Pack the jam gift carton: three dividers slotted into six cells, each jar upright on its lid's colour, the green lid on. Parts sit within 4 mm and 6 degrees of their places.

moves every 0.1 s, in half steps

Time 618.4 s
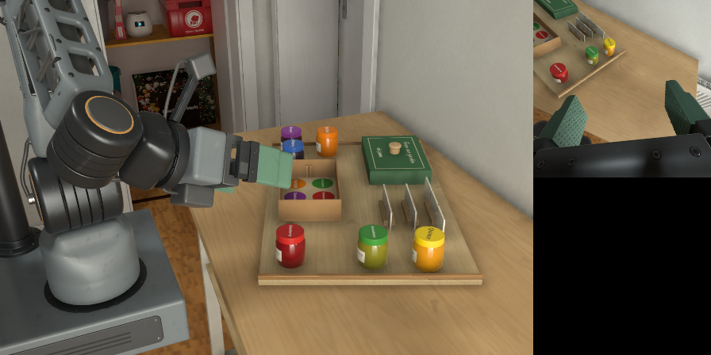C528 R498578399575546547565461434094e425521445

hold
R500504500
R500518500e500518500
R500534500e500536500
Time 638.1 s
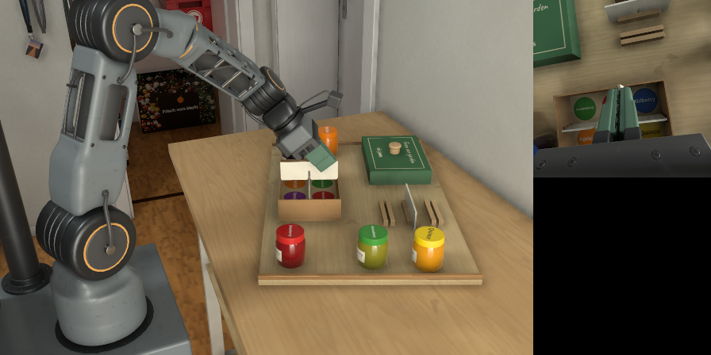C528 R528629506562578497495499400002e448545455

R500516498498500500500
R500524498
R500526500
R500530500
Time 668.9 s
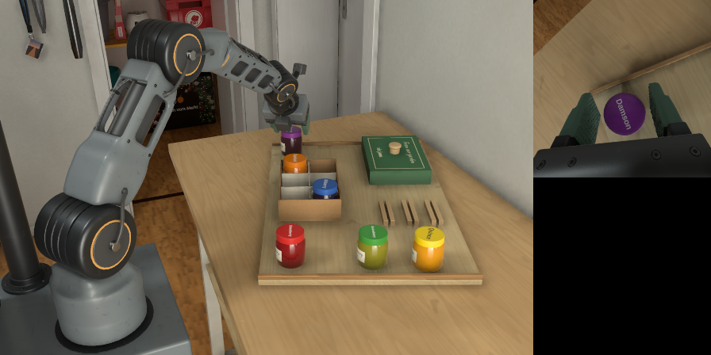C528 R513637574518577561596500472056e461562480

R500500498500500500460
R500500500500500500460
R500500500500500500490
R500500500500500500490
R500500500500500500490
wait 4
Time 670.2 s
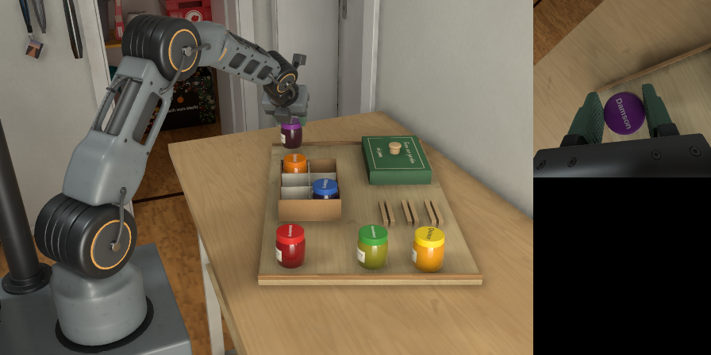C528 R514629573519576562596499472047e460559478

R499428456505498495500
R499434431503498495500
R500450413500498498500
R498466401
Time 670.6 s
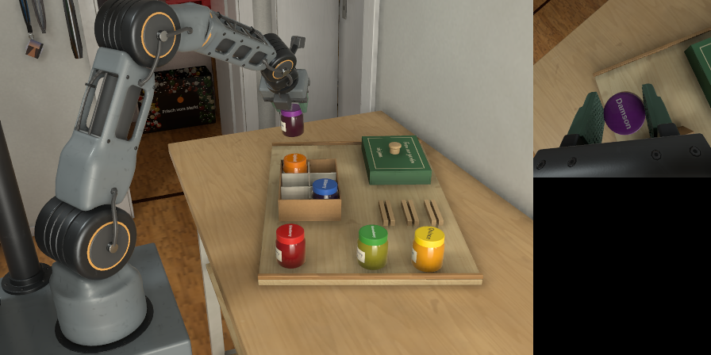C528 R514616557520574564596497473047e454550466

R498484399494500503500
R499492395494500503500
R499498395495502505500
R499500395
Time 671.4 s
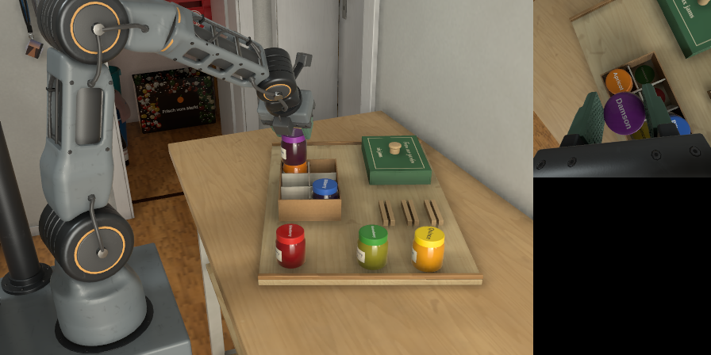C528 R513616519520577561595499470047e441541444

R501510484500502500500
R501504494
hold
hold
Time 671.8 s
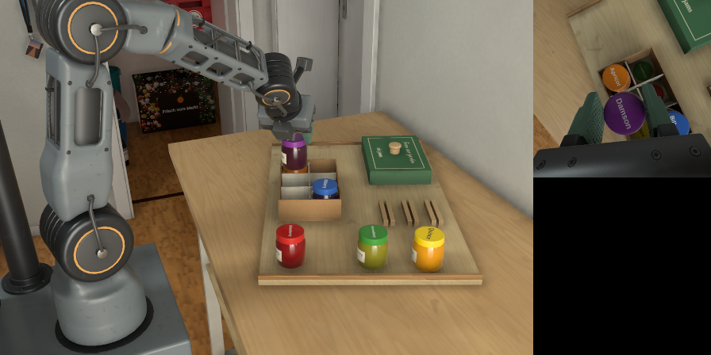C528 R513617518520577560595499469047e441541443

R500514500
R500530500
R500536500
R500532500
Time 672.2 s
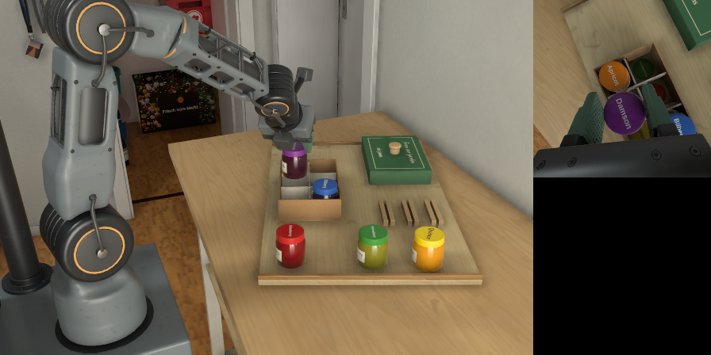C528 R513623518520577560595499469047e443542445

R500534500
R500538500
R500540498
R500538498
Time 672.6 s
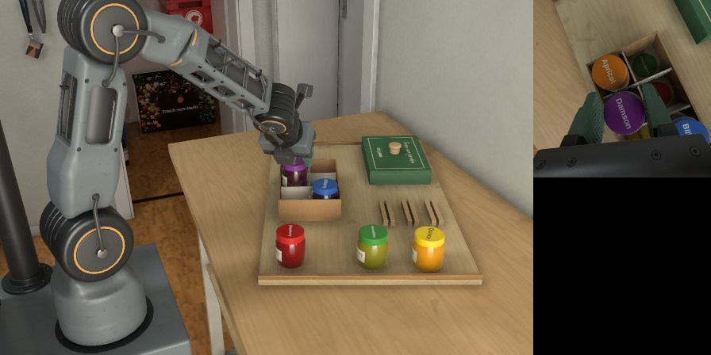C528 R513631518520577560595499469047e446543447

R500532498
R500524500
R500512500
hold
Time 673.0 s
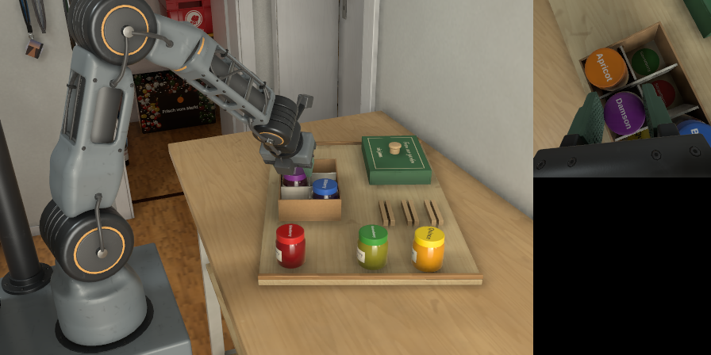C528 R513636517520577560595499469047e449544449

hold
R500500500500500500510
R500502500500500500509
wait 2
R500500500
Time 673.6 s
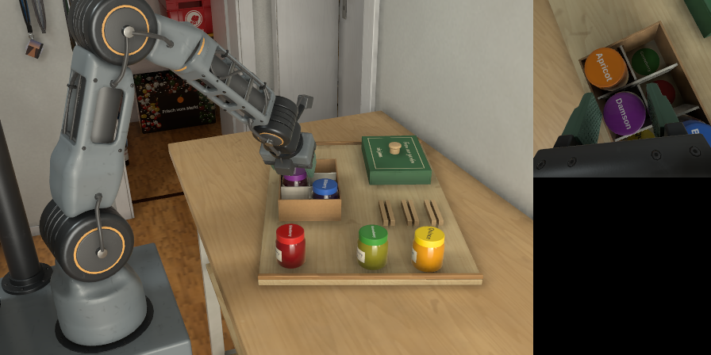C528 R513636517520577560595499469056e449544449

hold
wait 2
R500484500
R501470496500500500514
R508458485500504500500
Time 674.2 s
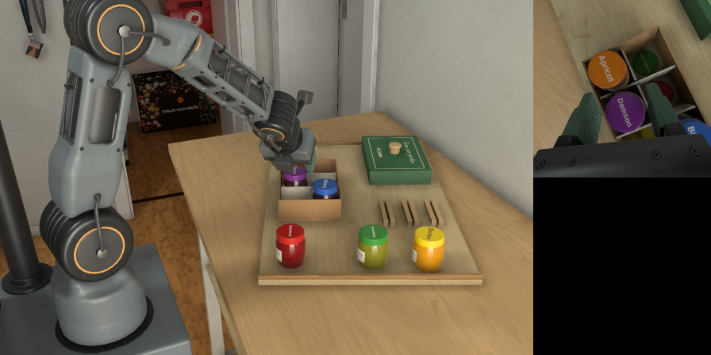C528 R513633517520577560595499469056e447543448

R519456467502512498500
R533470440500522498500
R547488415498530500500
R555498402498534502500
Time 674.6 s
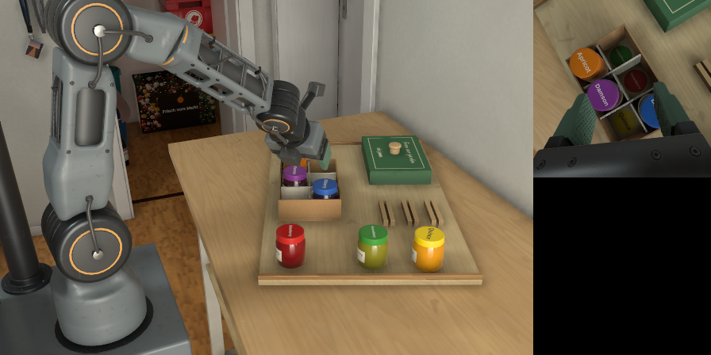C528 R520626505529577557590499455070e443541443

R555502398498536502500
R555502398498538502500
R557502398498538502500
R557502398498536502500
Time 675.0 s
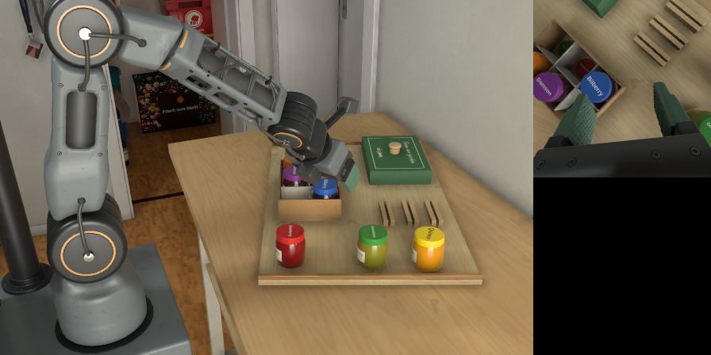C528 R532626484542578547575500433070e442541439

R557502398498536500500
R555502400498534500500
R548502409498530500500
R536508434498524500500
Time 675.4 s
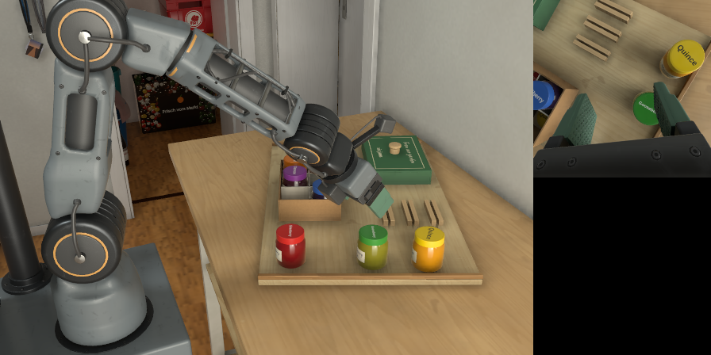C528 R543626463551578535557500418070e446542437

R522514460500516500500
R511512482
hold
hold
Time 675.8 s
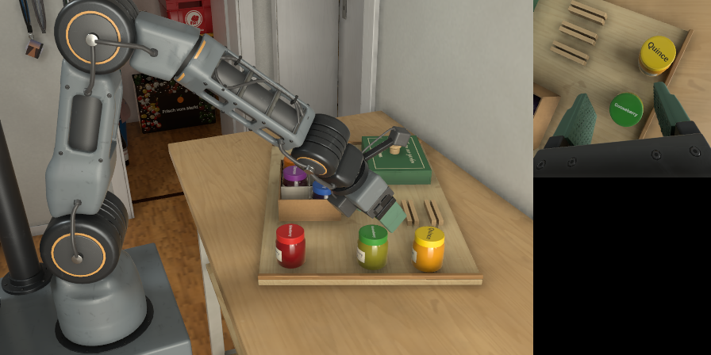C528 R546628458553578532551500414070e448542437

hold
hold
R500512500
R500524500
R500530500
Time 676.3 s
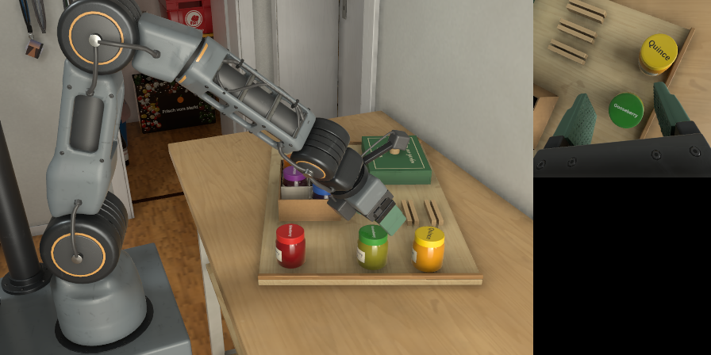C528 R546631458553578531551500414070e450542437

R500532500500500500490
R500526500
R500518500
R500510500
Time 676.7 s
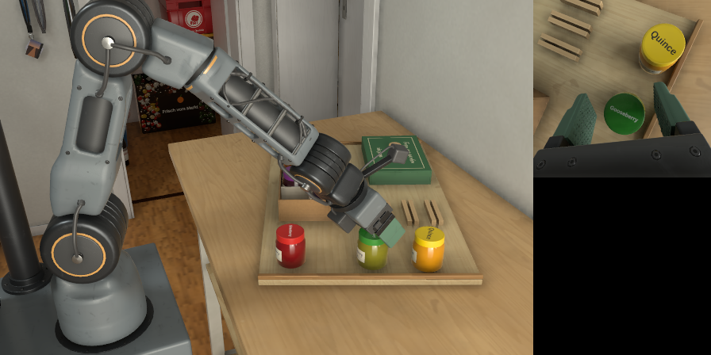C528 R546636458553579531551500414070e453543437

R500504500
hold
R500498500500500500460
R500500500500500500460
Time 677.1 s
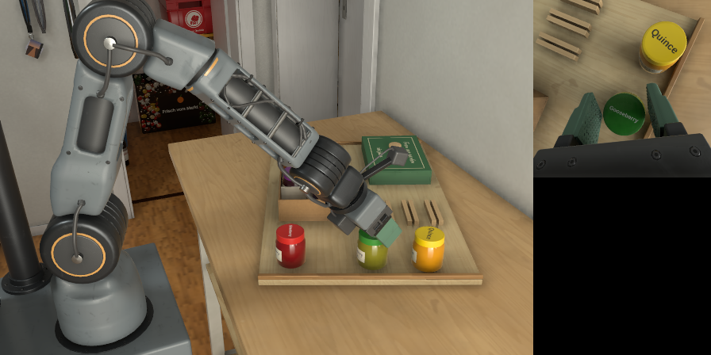C528 R546637458553579531551500414051e453544437

R500500500500500500460
R500500500500500500490
R500500500500500500490
R500500500500500500490
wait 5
R500484500
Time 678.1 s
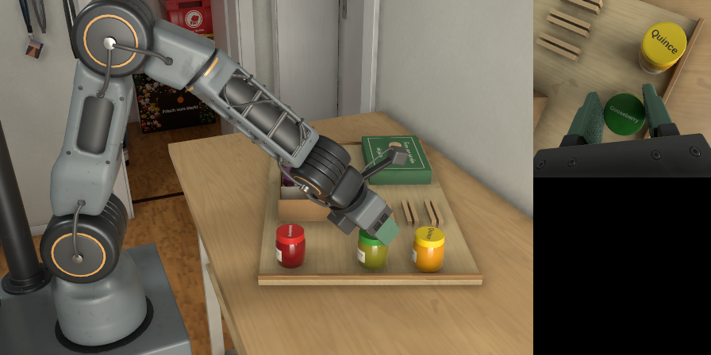C528 R546637458553579531551500414047e453544437

R499464504500500498500
R498440514502502489500
R497426529505502479500
R492426554506502475500
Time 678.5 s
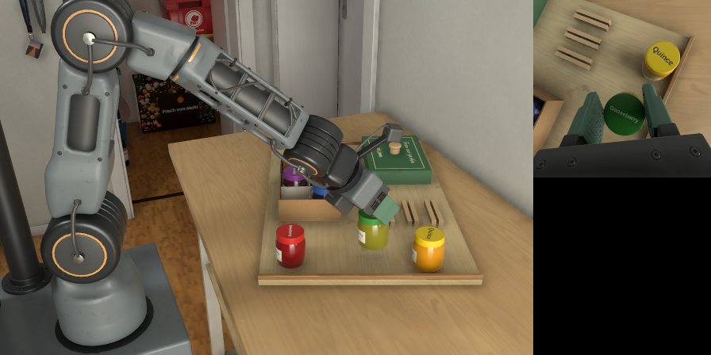C528 R546626461560574532550497413047e445542437

R486434579508504472500
R483452596506506477500
R482468602505508483500
R483482598503508491500
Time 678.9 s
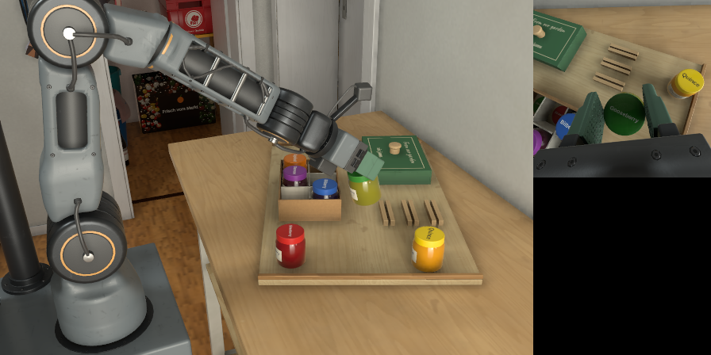C528 R542615480572562531545493411047e438540439

R481490596502508498500
R481494594499508504500
R479500598497510509500
R478502605498512512500
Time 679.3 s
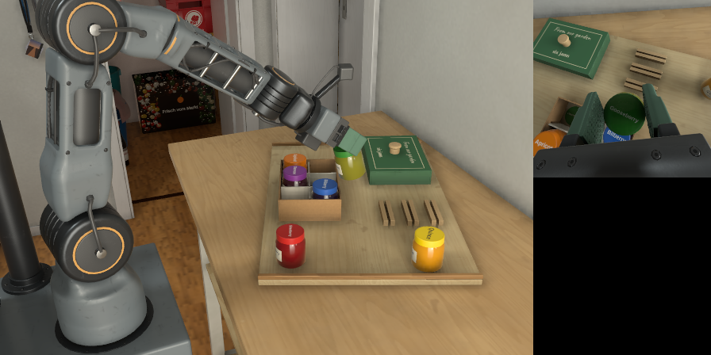C528 R538614501574563526539492408047e441541444

R476502603499512516500
R476502601500512522500
R477502595500510526500
R480508576500506522500
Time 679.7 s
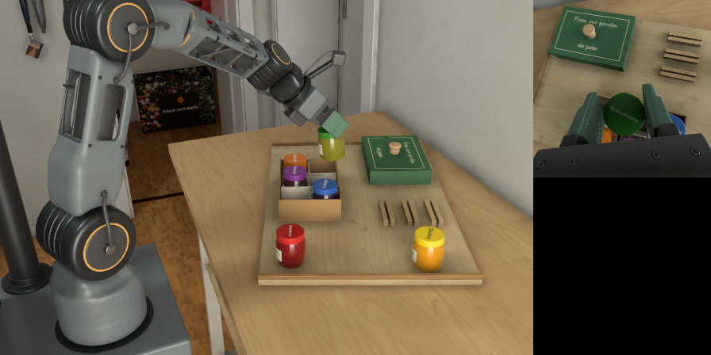C528 R533615522565574518531496405047e448545455

R486514551501504516500
R494512525501502508500
hold
hold
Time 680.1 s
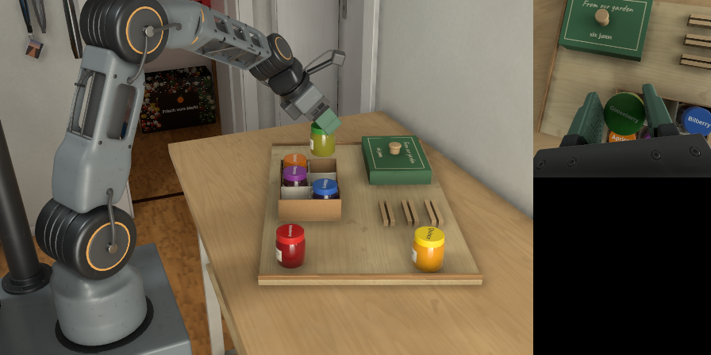C528 R531617529559579517530498404047e450547460

hold
hold
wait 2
R502498500
hold
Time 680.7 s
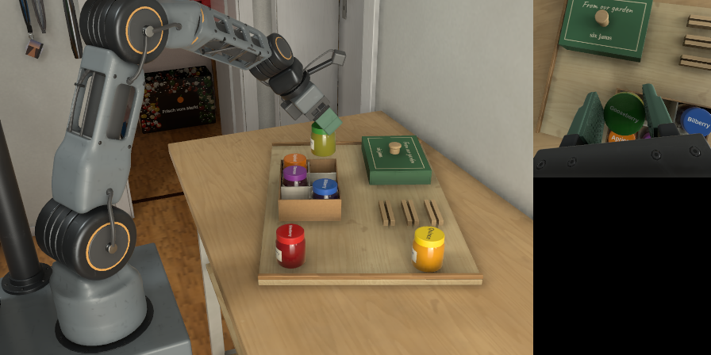C528 R531617529560579517530498404047e451547460

hold
hold
R498514498
R498530498
R500536500
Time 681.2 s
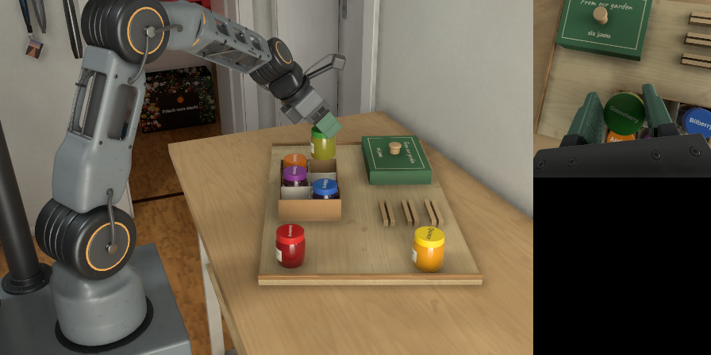C528 R531620529560578517530498404047e451547461

R500534500
R500534498500500502500
R500538498
R500540500
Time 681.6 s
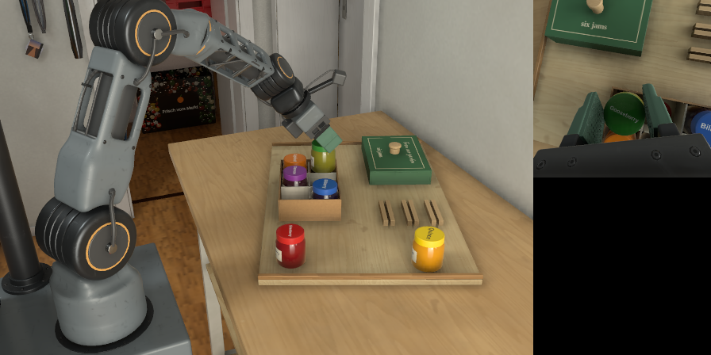C528 R531628529559579517529499404047e453549463

R498540500
R498532500
R500522500
R500514498
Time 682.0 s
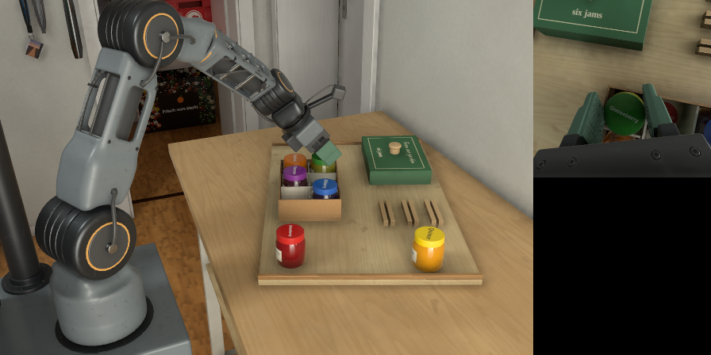C528 R531635529559579517530499404047e455550465

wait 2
R500500500
R500500500500500500510
R500500500500500500508
hold
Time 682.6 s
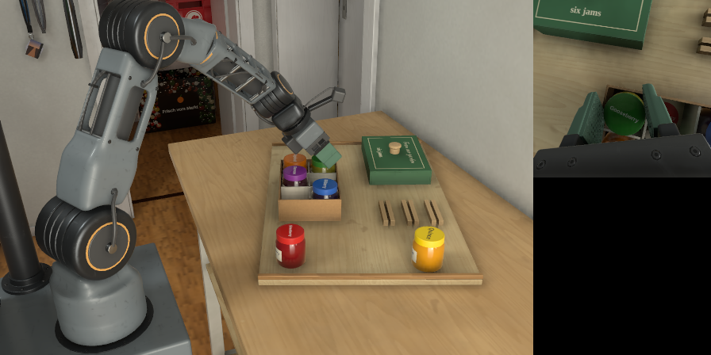C528 R531636529559579517530499404047e455550465

hold
hold
hold
hold
hold
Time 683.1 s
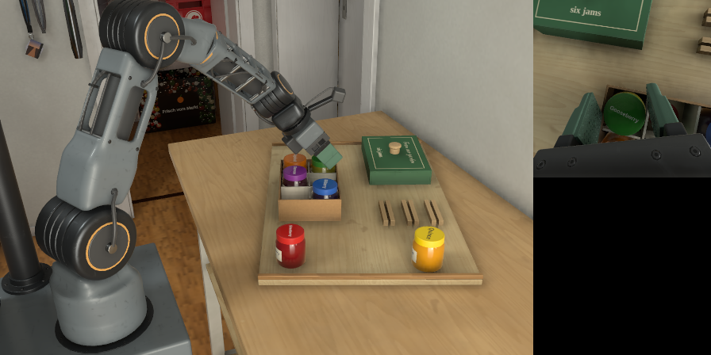C528 R531636529559579517530499404055e455550465

R500484500
R502468498500500500515
R506454489502504498500
R512452476502506498500
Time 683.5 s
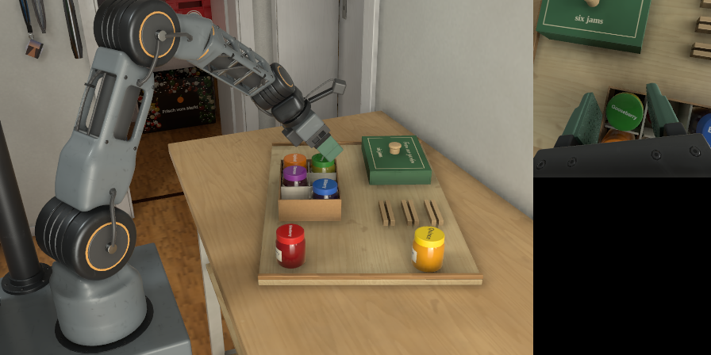C528 R532630528560578517529499404055e454549463

R526462447500512500500
R540480419500520502500
R547494403498524502500
R549498401498526502500
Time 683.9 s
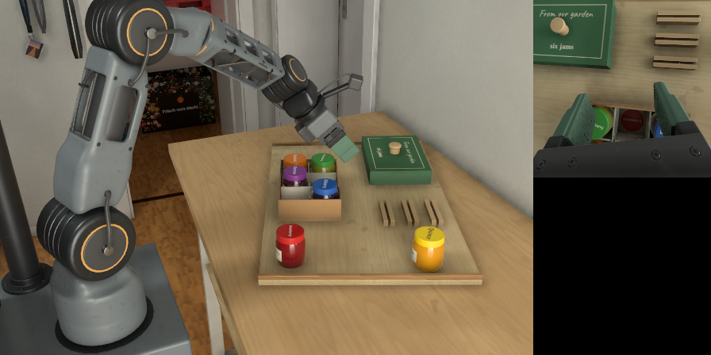C528 R539625513561579509516499401070e453546457

R549502401498526502500
R549502401498526500500
R547500399498526500500
R549498399500528500500
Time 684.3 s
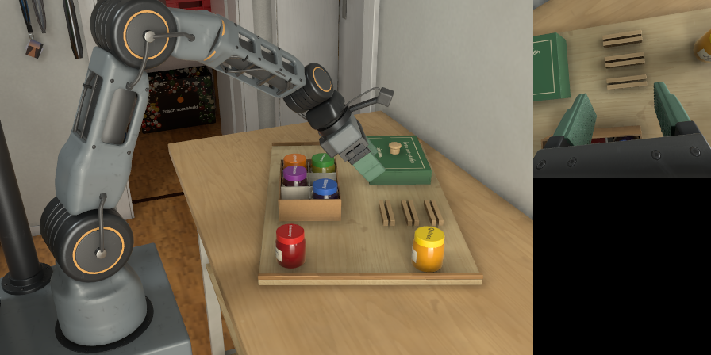C528 R549625492561580497497498400070e456546452

R549498399500528500500
R547500401500526500500
R547500401500526500500
R549500401500526500500
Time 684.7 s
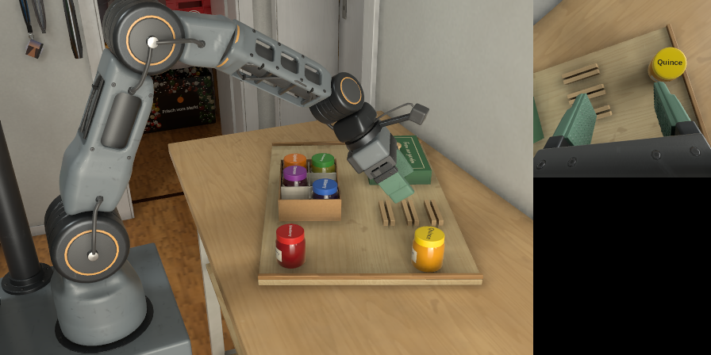C528 R560625470559580486478499403070e460547448

R546502406500524498500
R541504414500522498500
R529514441498516498500
R517522467498508500500
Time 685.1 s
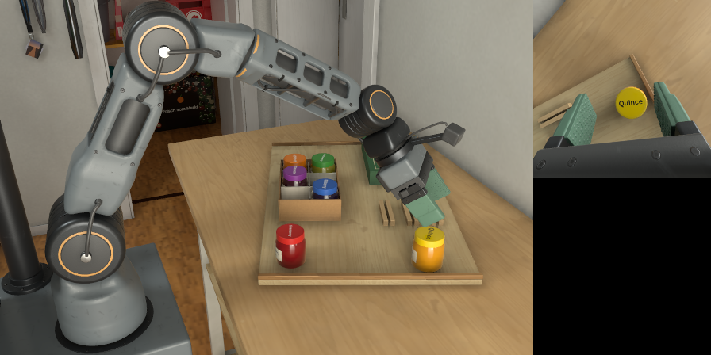C528 R568627453556579477463499407070e466549445

R506516489500504500500
hold
hold
R500500500
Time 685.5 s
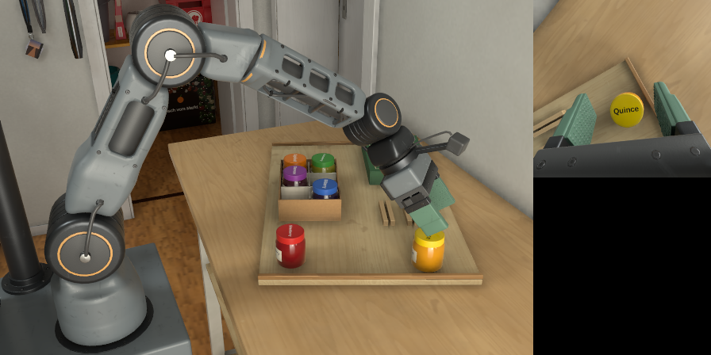C528 R569629451556579476461499408070e468550445

R500502500
R500512500
R498522502
R500528502
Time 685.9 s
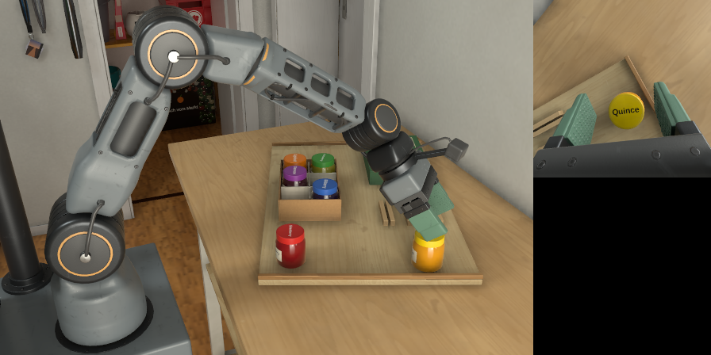C528 R569632452556579476461499408070e468551445

R500530500500500500490
R500528500
R500520500
hold
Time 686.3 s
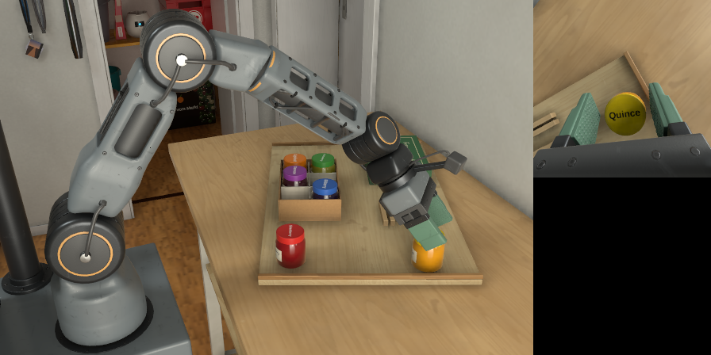C528 R569637452556579476461499408060e471552446

R500502500
hold
R500500500500500500460
R500500500500500500460
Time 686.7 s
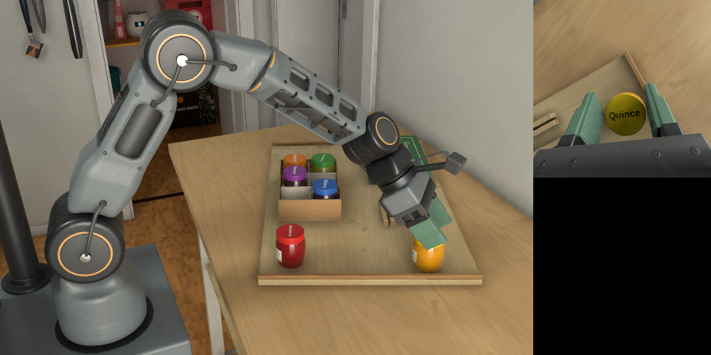C528 R569637452556579476461499408048e471552446

R500500500500500500460
R500500500500500500490
R500500500500500500490
R500500500500500500490
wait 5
R498484500
R496466501
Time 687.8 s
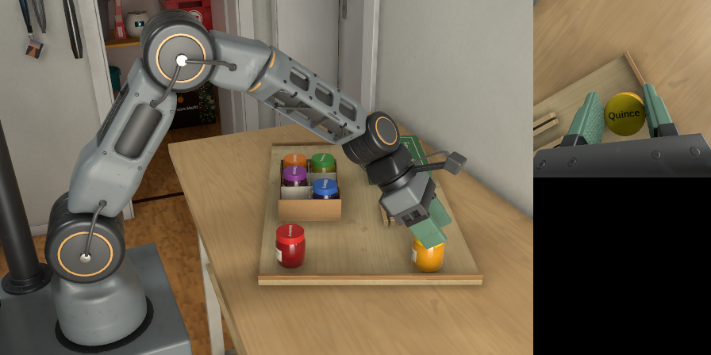C528 R569636452556580476461499408047e470552446

R491444508501502494500
R482430517505504491500
R463426532505506491500
R445436547505510495500
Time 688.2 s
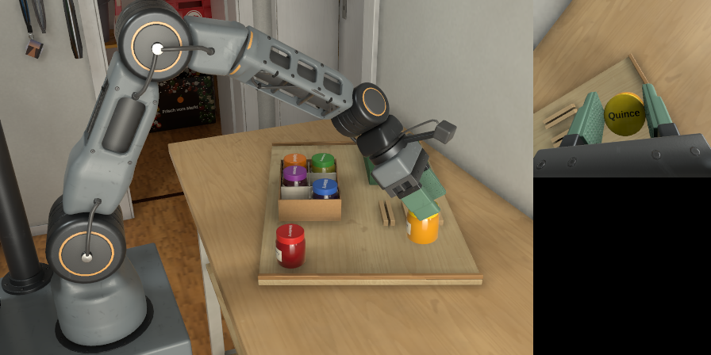C528 R565622455559577476459503409047e461547445

R431454560506512499500
R421468565505514503500
R418484568503514506500
R416492570501514506500
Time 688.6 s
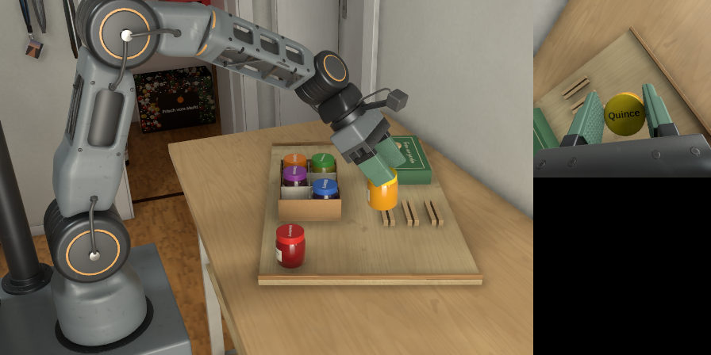C528 R549615468556578473450505413047e451543446

R416498570499512506500
R416502570499510506500
R416502570499510506500
R418502568497510505500
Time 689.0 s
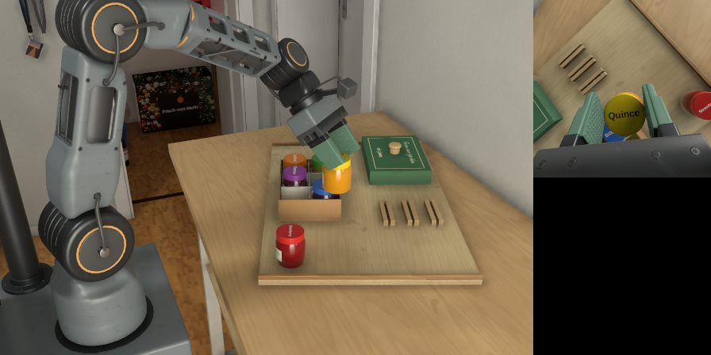C528 R531615483551580468443503418047e445543448

R421502565494508503500
R429504560494508501500
R446510543496506501500
R468514527
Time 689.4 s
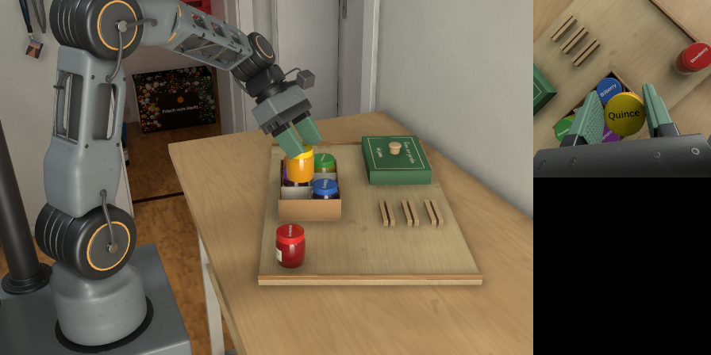C528 R516615495549579462439499421047e443543452

R486510512
hold
hold
hold
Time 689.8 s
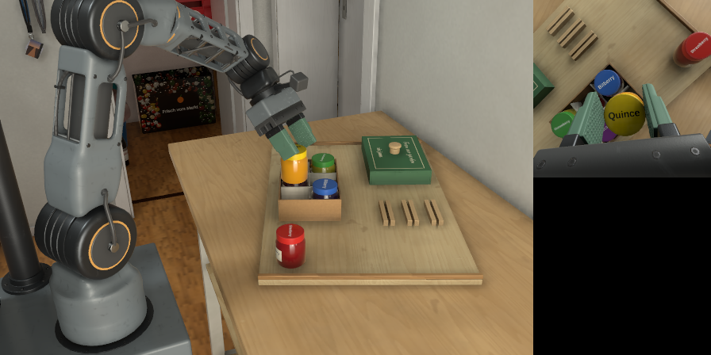C528 R514617497548579462439499421047e443543453

R500516500
R500532500
R500536500498500500500
R500532500
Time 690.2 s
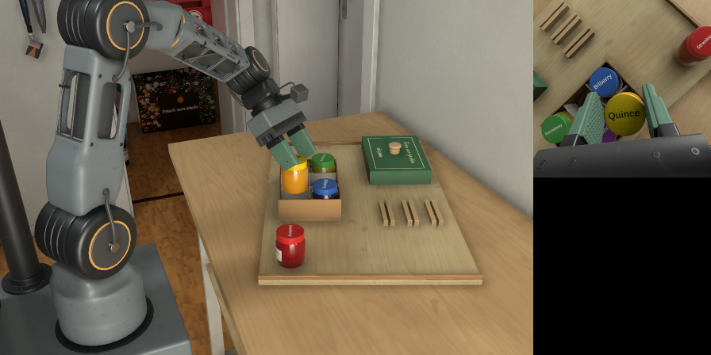C528 R514623496548579461439498421047e445544455

R500534500
R500538500
R500538500
R500538500
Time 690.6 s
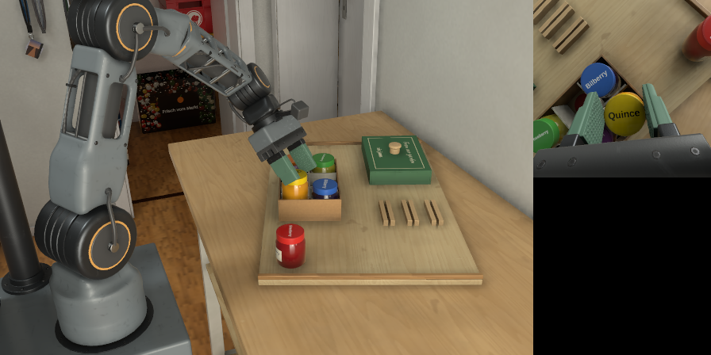C528 R515631497548578461439498421047e447545458

R500534500
R498524500
R500512500
hold
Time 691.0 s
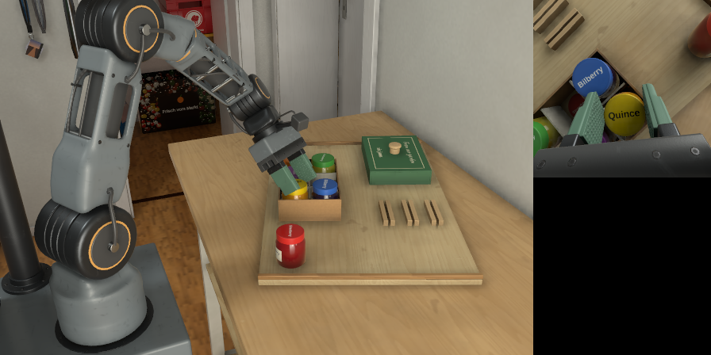C528 R514635497548579461439499421047e449546461

hold
R500500500500500500510
R500500500500500500508
hold
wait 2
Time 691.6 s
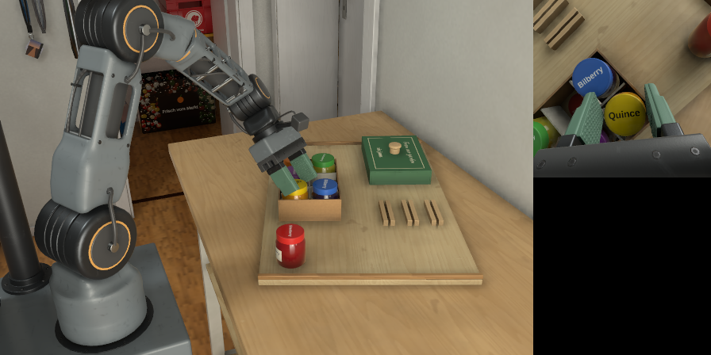C528 R514635497548579461439499421055e449546460

hold
hold
hold
R500486500
R499472496500500500515
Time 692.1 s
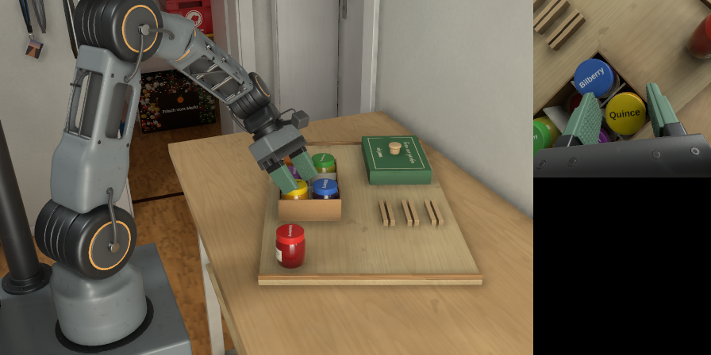C528 R514633497548579461439498421055e448546460

R497460482502504498500
R496458462504508497500
R493470432502514500500
R489488407501520504500
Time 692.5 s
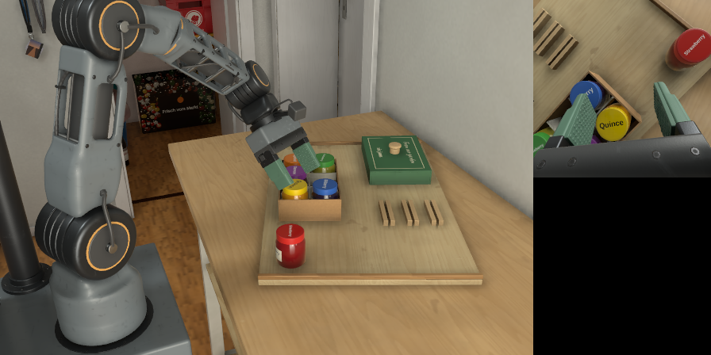C528 R514627489547579460435500424070e444543452

R489498392501524504500
R487500391501526504500
R487500395500528502500
R487502405500528502500
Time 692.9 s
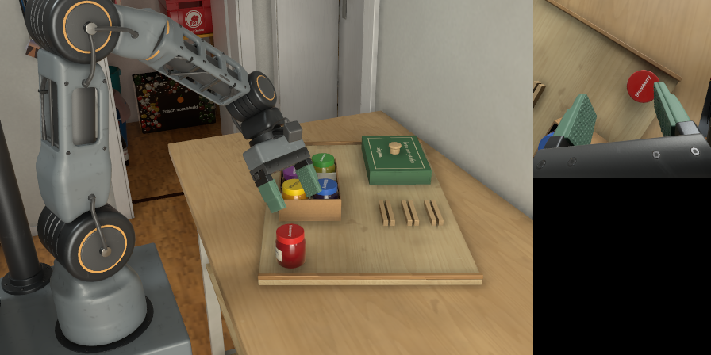C528 R511626463535580452420499440070e438541443

R491508431500522502500
R495514458500514502500
R499510482
R499504494498502500500
